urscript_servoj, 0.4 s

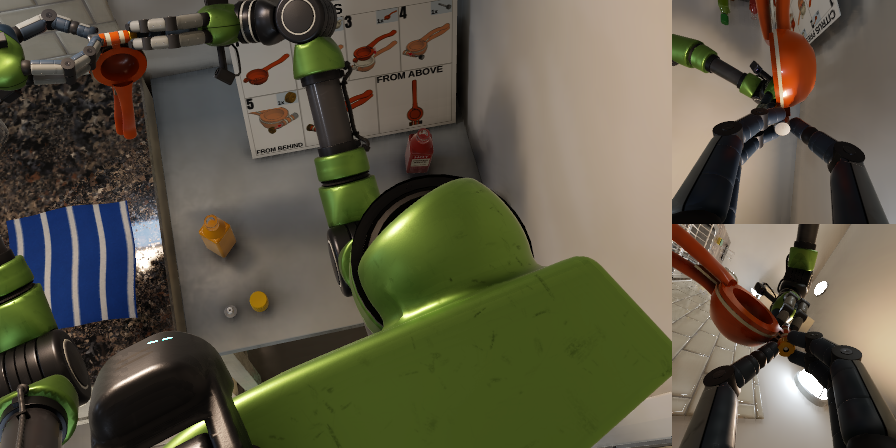R joints 22 17 100 67 -78 -98, 632 -197 485, 30 91 28, -69 0 73, 8, tips 0 -13 145, 12 12 146, -12 11 146. L joints -13 36 84 58 -63 -150, 650 -137 502, -24 -94 -26, 97 -26 3, 5, tips 0 13 144, 12 -7 146, -12 -11 146. Torso joints 819. Base. Camera 8 -57 1347, 26 -20 -94, -61 -79 0
servoj([0.3923, 0.2977, 1.7454, 1.1671, -1.3693, -1.7185]) # right
rq_move(240) # right
set_thumb([0.000, -0.013, 0.145]) # right
set_index([0.012, 0.012, 0.146]) # right
set_middle([-0.012, 0.011, 0.146]) # right
servoj([-0.2311, 0.6289, 1.4656, 1.0209, -1.1000, -2.6112]) # left
rq_move(245) # left
set_thumb([0.000, 0.013, 0.144]) # left
set_index([0.012, -0.007, 0.146]) # left
set_middle([-0.012, -0.011, 0.146]) # left
set_torso([0.819])
set_base([0.000, 0.000, 0.0000])

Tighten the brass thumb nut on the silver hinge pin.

servoj([0.3913, 0.2973, 1.7462, 1.1682, -1.3686, -1.7185]) # right
rq_move(244) # right
set_thumb([0.000, -0.014, 0.145]) # right
set_index([0.012, 0.013, 0.146]) # right
set_middle([-0.012, 0.012, 0.146]) # right
servoj([-0.2317, 0.6282, 1.4667, 1.0194, -1.0985, -2.6092]) # left
rq_move(255) # left
set_thumb([0.000, -0.006, 0.135]) # left
set_index([0.012, 0.005, 0.140]) # left
set_middle([-0.012, 0.008, 0.137]) # left
